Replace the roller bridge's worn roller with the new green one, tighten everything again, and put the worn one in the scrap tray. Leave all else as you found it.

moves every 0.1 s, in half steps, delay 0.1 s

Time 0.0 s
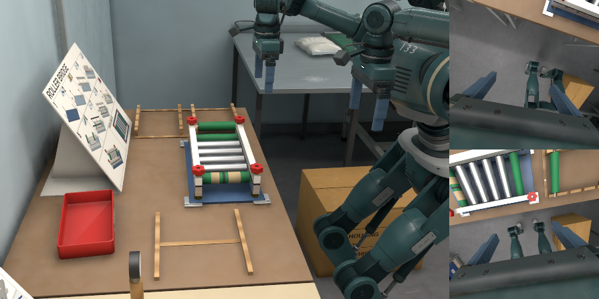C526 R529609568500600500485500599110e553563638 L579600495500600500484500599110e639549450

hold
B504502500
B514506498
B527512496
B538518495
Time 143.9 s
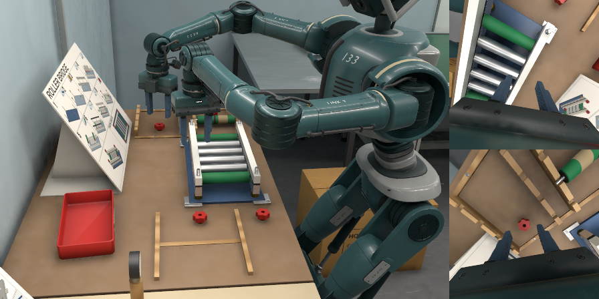C526 R454647599500600500592500460052e517578638 L486631522500600500408500461052e526589462

L509500403498440500500
L509502403498440500500
L507502403500440498500
L507502405500442498500
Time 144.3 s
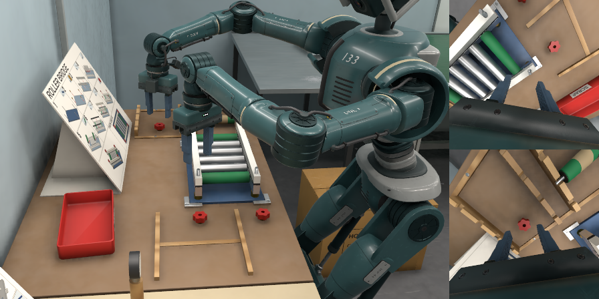C526 R454647599500600500592500460052e517578638 L488631500500600500435500424052e535590446

L508514411500446500500
L508530417500450500500
L506548437500462500500
L503558462498476500500
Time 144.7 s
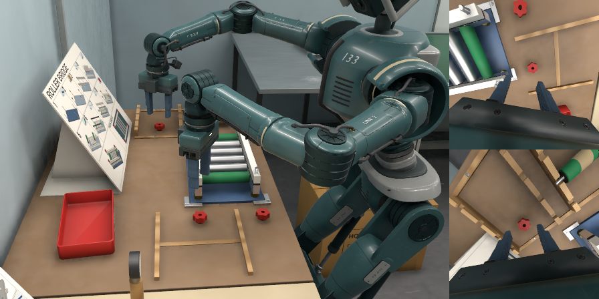C526 R454647599500600500592500460052e517578638 L490636481500600501470501405052e545592434

L501548480498486500500
L501532488500492500500
L499516492500496500500
L500506498
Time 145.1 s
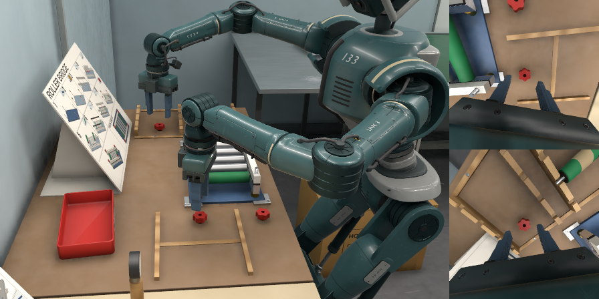C526 R454647599500600500592500460052e517578638 L490645477500600500480500402052e549596431

hold
hold
hold
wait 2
R500518500500500500491 L500518500500500500491
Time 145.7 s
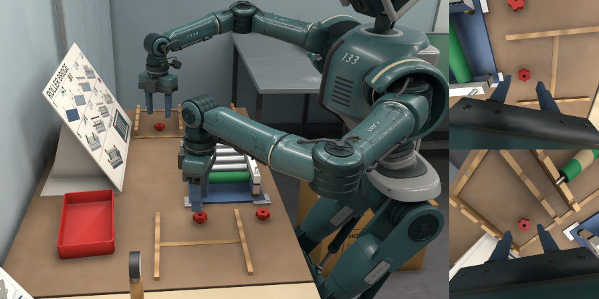C526 R454647599500600500592500460052e517578638 L490646477500600500480500402052e549597431

R500536500 L500534500
R500542500 L500542500
R500538500 L500538500
R500530500 L502530500
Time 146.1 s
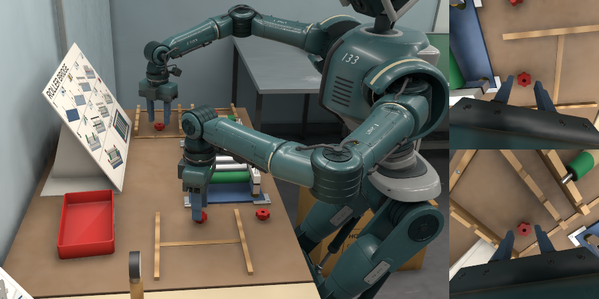C526 R454655599500600500592500460043e516582637 L490654477500600500480500402043e550600431

R500520500 L500520498
R500510500
L500502500
hold
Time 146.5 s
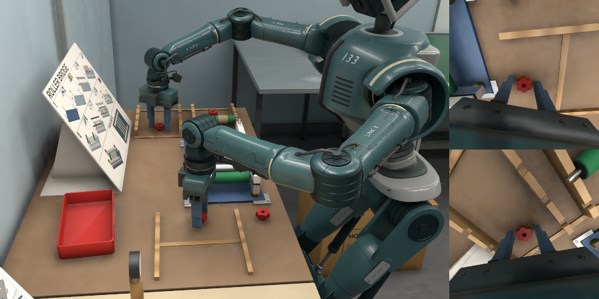C526 R454658599500600500592500460043e516583637 L490656477500600500480500402043e550601431

R500500502500500500484 L500500500500500500484
hold
R500500500
hold
hold
